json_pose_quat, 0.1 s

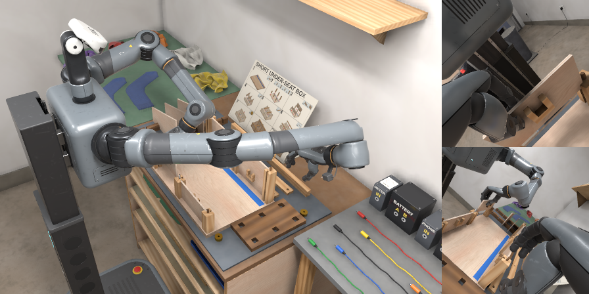R 545 -447 301, -5 31 -95, -17 93 31, 46, tips 17 16 123, 26 78 125, 6 78 125, -13 40 66. L 300 -31 170, -7 0 -100, 98 -18 -7, 0, tips 17 -38 123, 24 -56 125, 6 -53 124, -13 -50 121. Base. Camera -204 -1165 1196, 42 66 -62, 84 -54 1
{"right": {"position": [0.545, -0.447, 0.301], "rotation": [0.009, 0.087, -0.984, -0.158], "gripper": 0.046, "thumb": [0.017, 0.016, 0.123], "index": [0.026, 0.078, 0.125], "middle": [0.006, 0.078, 0.125], "ring": [-0.013, 0.040, 0.066]}, "left": {"position": [0.300, -0.031, 0.170], "rotation": [0.023, -0.768, -0.640, 0.027], "gripper": 0.000, "thumb": [0.017, -0.038, 0.123], "index": [0.024, -0.056, 0.125], "middle": [0.006, -0.053, 0.124], "ring": [-0.013, -0.050, 0.121]}, "base": [0.000, 0.000, 0.000]}

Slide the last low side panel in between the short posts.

{"right": {"index": [0.027, 0.078, 0.125], "ring": [-0.013, 0.040, 0.067]}, "left": {"position": [0.301, -0.031, 0.170], "rotation": [0.021, -0.765, -0.643, 0.028], "thumb": [0.021, -0.068, 0.109], "index": [0.022, -0.036, 0.116], "middle": [0.006, -0.046, 0.121], "ring": [-0.013, -0.045, 0.118]}}
